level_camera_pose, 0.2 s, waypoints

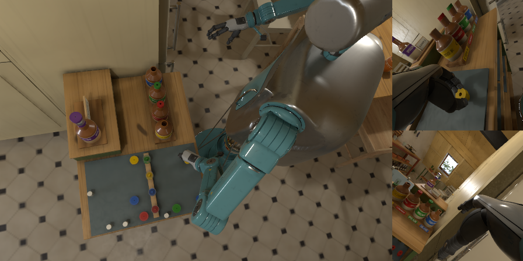R 241 883 721, -47 88 -11, -86 -48 -19, 96, tips 15 -12 123, 21 106 124, 4 106 125. L 136 1155 220, 0 100 0, 85 0 -52, 23, tips 16 -27 124, 23 -64 125, 6 -65 125. Base. Camera 1194, 14 94 30, 99 -15 0
R560721430453588489414452481096t500500500i500500500m500500500 L534789305500600500585500448023t500500500i500500500m500500500 B500500500

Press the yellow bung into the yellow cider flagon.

L534784305500600500585500448008t501481495i499509498m500511496
